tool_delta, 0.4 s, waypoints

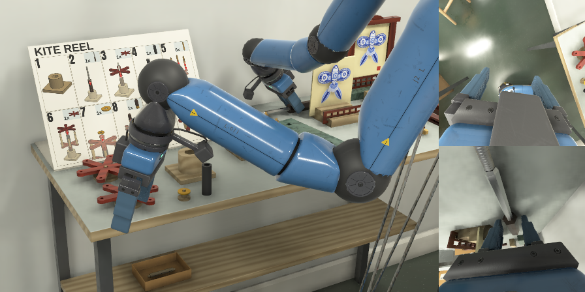R 226 654 1826, 54 79 29, -47 0 88, 40. L -137 521 949, -26 97 5, 19 0 98, 94. Base. Camera 675, 0 40 92, 100 -1 0

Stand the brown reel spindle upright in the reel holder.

R500499500500500500460
